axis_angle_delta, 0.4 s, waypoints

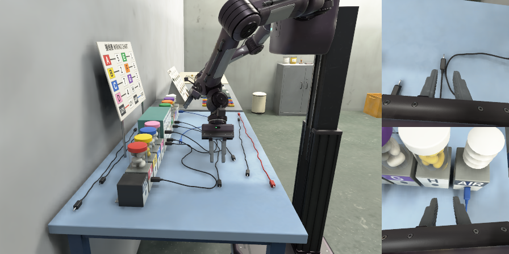R 544 -428 80, 54 7 -84, 16 -99 2, 28. L 368 336 78, -1 55 -84, 100 2 0, 28. Base. Camera 407 1150 462, 6 -95 -31, -100 -6 0

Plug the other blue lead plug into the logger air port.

right position: -0.6 13.4 0.0; rotation: -0.08 -0.03 1.00 26.5
left position: 0.0 0.0 0.0
base: 0.0 0.0 0.0
